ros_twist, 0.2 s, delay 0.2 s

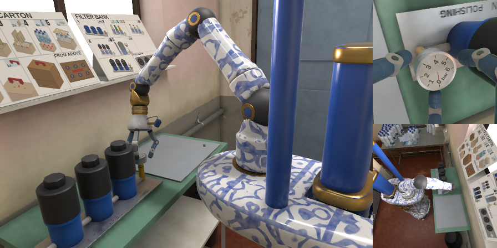R 476 118 114, -21 30 -93, 43 88 19, 61, tips 0 -38 146, 33 19 147, -33 20 147. Base. Camera -276 679 541, 64 -70 -32, -75 -66 -5

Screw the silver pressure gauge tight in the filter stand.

twist: {linear: {x: -0.004, y: 0.009, z: -0.021}, angular: {x: -0.01, y: 0.00, z: 2.04}}
gripper: {position: 0.061}
thumb: {thumb_x: 0.000, thumb_y: 0.000, thumb_z: 0.000}
index: {index_x: 0.000, index_y: 0.000, index_z: 0.000}
middle: {middle_x: 0.000, middle_y: 0.000, middle_z: 0.000}
cmd_vel: {linear: {x: 0.000, y: 0.000}, angular: {z: 0.00}}
